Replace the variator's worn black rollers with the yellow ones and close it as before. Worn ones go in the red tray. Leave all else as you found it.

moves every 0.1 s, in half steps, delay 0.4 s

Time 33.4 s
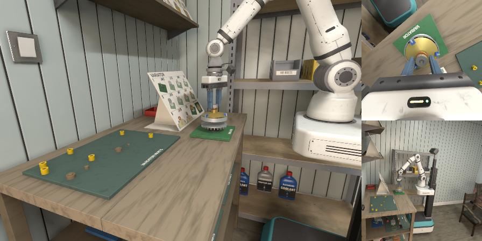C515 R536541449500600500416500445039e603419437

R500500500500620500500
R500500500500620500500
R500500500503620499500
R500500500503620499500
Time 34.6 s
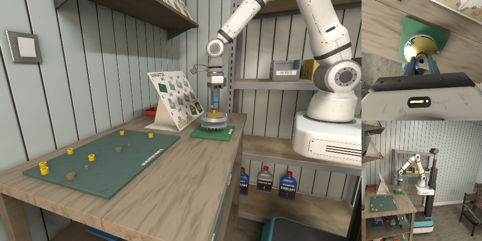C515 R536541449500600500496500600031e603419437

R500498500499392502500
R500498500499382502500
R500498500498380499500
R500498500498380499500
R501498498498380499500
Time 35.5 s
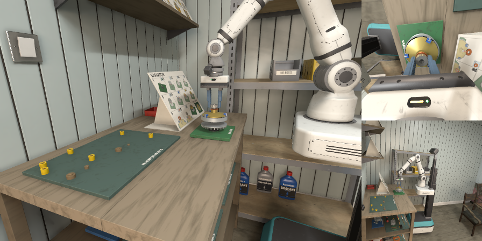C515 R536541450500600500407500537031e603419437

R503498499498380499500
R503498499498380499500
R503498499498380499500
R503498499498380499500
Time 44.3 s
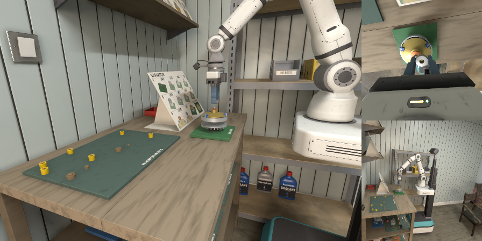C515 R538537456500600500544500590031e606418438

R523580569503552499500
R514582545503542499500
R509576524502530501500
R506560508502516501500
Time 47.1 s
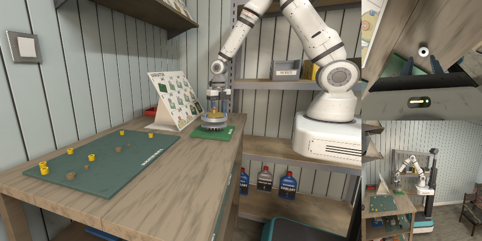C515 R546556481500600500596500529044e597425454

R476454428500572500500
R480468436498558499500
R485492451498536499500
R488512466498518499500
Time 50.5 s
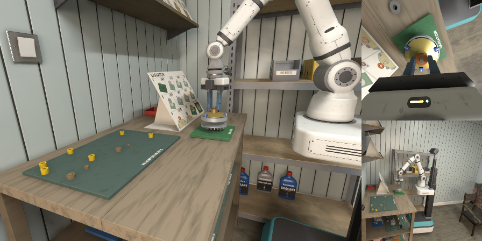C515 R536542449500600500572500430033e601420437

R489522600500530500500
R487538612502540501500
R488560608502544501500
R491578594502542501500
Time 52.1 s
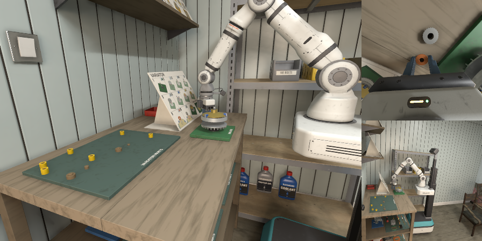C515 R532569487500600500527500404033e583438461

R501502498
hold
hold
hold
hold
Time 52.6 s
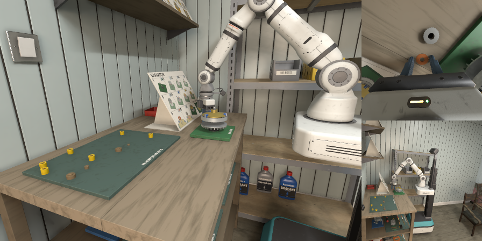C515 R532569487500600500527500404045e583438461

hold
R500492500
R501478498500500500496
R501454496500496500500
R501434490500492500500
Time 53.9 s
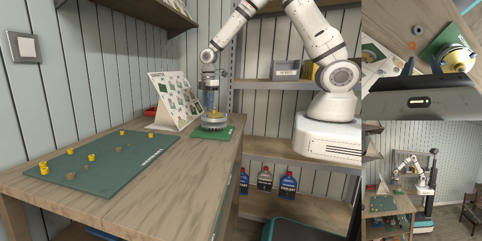C515 R533544475500600500546500411042e596425450

R504498451498492499500
R505508468
R503514484
R499516496500500500500
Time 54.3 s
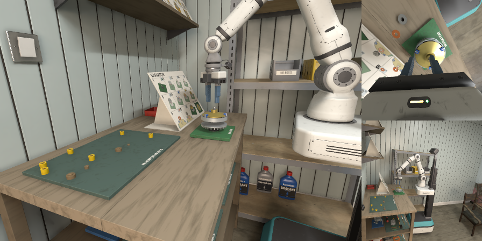C515 R536536455500600500560500420042e604419439

R500510500
hold
hold
hold
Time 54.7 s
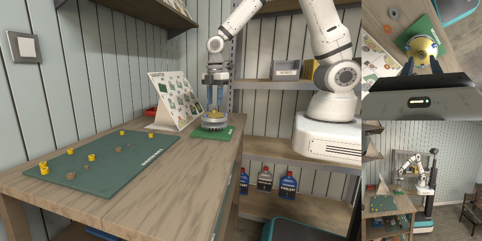C515 R536538449500600500562500422042e605418436

hold
R500512500
R500524500
R498528499
R500524500
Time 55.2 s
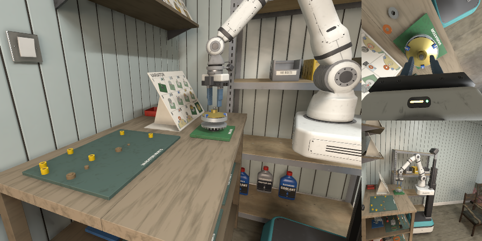C515 R536539449500600500562500422042e604419437

R500518500
R500512500
R500506500
hold
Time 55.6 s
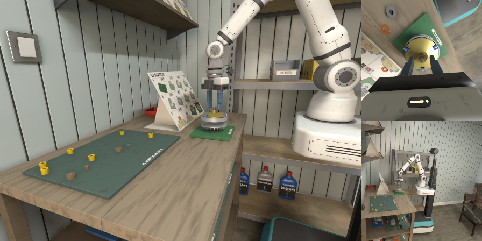C515 R536543449500600500562500422042e601420437

hold
R500498500500500500476
hold
R500500500
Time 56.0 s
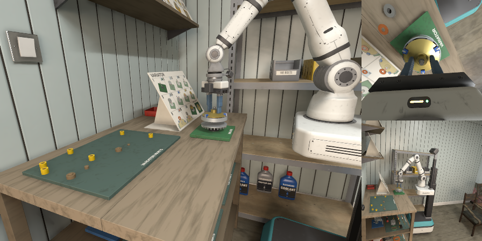C515 R536546449500600500562500422042e599421437

hold
hold
hold
hold
hold
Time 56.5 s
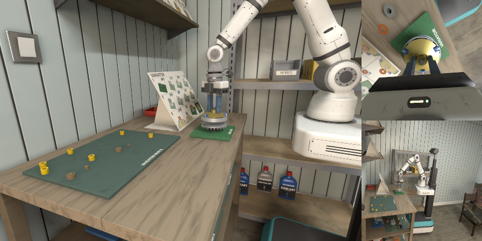C515 R536546449500600500562500422028e599421437

R500490500
R500480500
R500472500
R500468500
R499464502
R502462505
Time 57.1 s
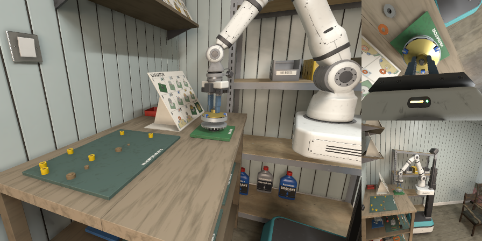C515 R536545449500600500562500422027e600421437

R508466520500502500500
R512472538500504500500
R520490564500510500500
R528512586500516500500
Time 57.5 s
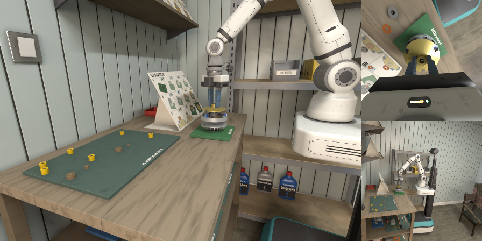C515 R536539449500600500562500422027e604419437

R531534600500522500500
R534548605500524500500
R537556603502524501500
R535558601502524501500
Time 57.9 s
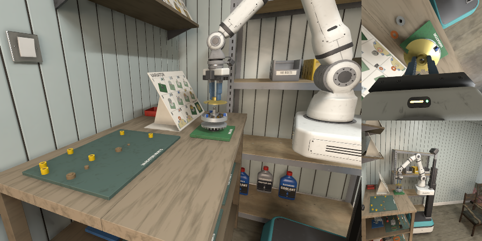C515 R539534458500600500559500420027e608417439

R532562598503524499500
R530564593501522498500
R525562576500518500500
R520556558502512501500
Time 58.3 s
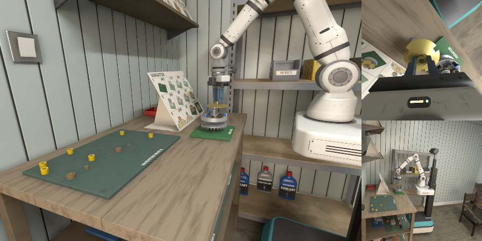C515 R546543480500600499545500411027e605420449

R514548534
R507538517500502500500
R502528507
R500518500
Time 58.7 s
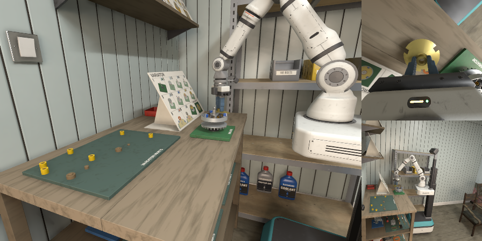C515 R552557499500600499530499405027e600427463

R501508498
hold
R500500500500500500500
hold
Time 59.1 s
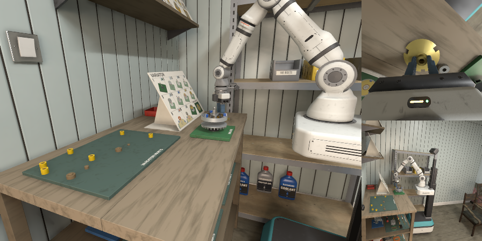C515 R554566504500600499527499404027e596432469

R500502500500500500515
hold
hold
hold
hold
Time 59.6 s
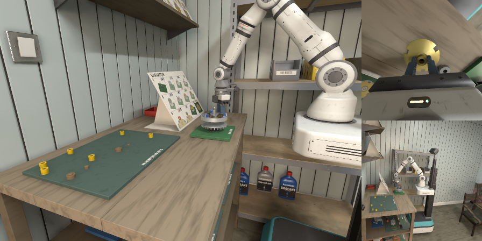C515 R554566504500600500527500404027e595433470

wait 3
R500490500
R501478498
R497462490500496500500
R494452479502488501476
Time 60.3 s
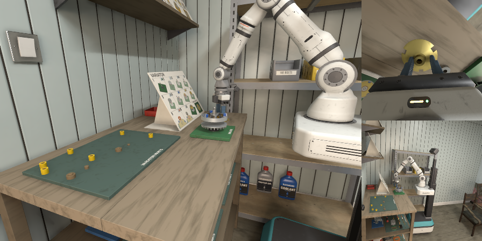C515 R554566504500600500527500404042e595433470

R490444456509466505500
R485444438514444509500
R484448429516430508500
R483456431520424505500
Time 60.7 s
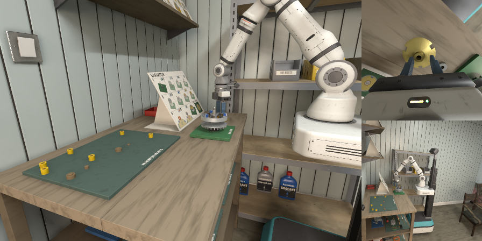C515 R554561503500600500530500405042e598430467

R483462433522424503500
R482464430525424502500
R482464428525424500500
R482466428528424497500
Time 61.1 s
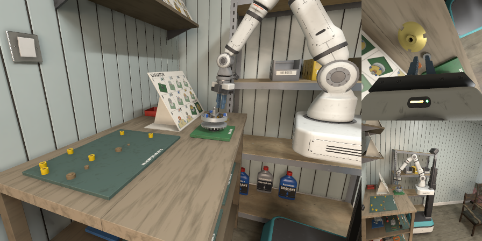C515 R551550491494599508561510422018e605422454

R482468428529426495500
R482472428530426491500
R482476428533428490500
R482480428533432490500
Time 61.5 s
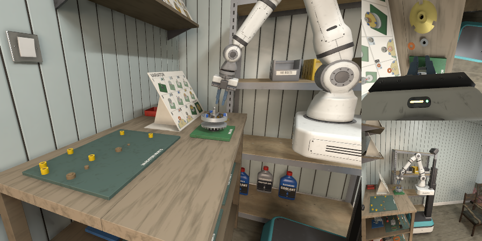C515 R547541474483596522595522478018e613416442

R482490428529444489500
R484504435522456491500
R486524453515472494500
R493536472508486496500
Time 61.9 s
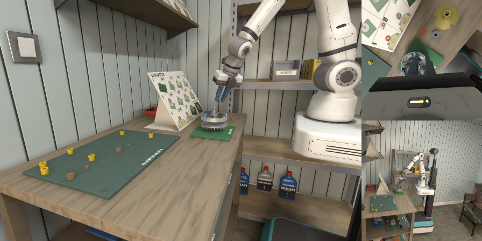C515 R543536460475591532594515530018e619413433

R498534489
R499524496
R502512501
hold
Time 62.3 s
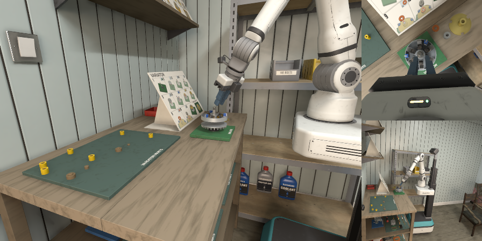C515 R540538446469587539579500562018e616414428

hold
hold
hold
R500510500
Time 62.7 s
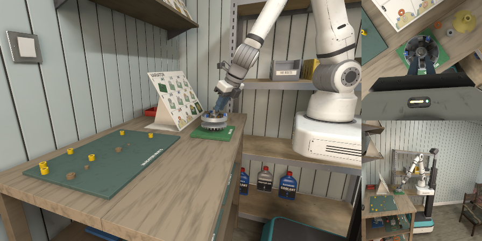C515 R539542445469587539578500563018e611416426

R500520500
R500522500
R499518502
R499514502
R500510500
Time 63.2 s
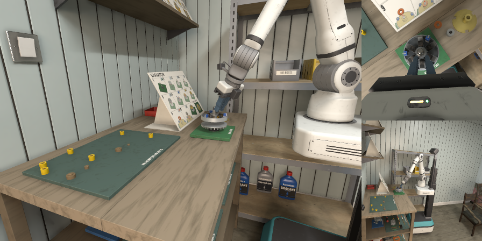C515 R540544445469587539578500563018e610416427

hold
R500500500
hold
R500500500500500500494
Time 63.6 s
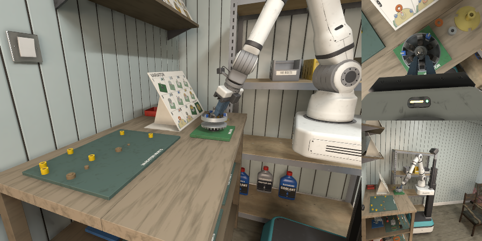C515 R539548446469587539578500563018e606418426

R500500500
hold
hold
hold
hold
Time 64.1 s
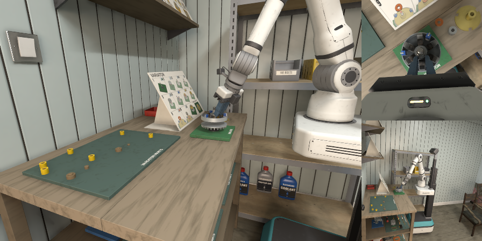C515 R539548446469587539578500563018e606418426

R500496500
R500484500e500484500
R500468500e498468499
R500456500e502456501
R500448500e511454499
R500450500e508456501
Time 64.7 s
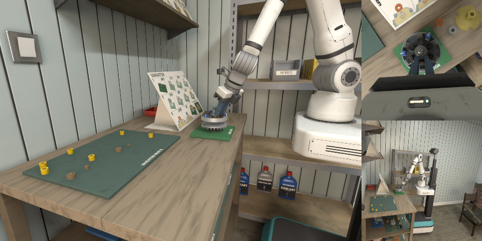C515 R539548446469587539578500563013e606418426

R500456500e503458499
R500460500e500460500
R500460500e500460500
R500462500e498460499
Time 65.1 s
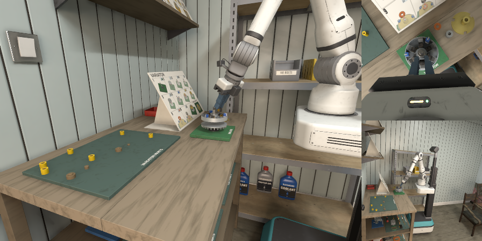C515 R539539446469587539578500563013e607409426

R500464500e494462498
R500474500e486466497
R500488500
hold
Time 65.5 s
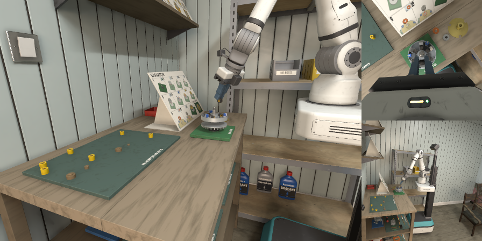C515 R539529446469587539578500563013e607400426

hold
hold
hold
hold
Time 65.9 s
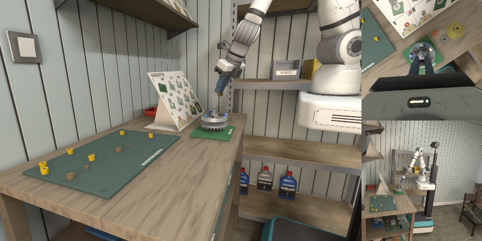C515 R539524446469587539578500563013e605394426

B506500504
B517500512
B527501523
R496502501 B535501532
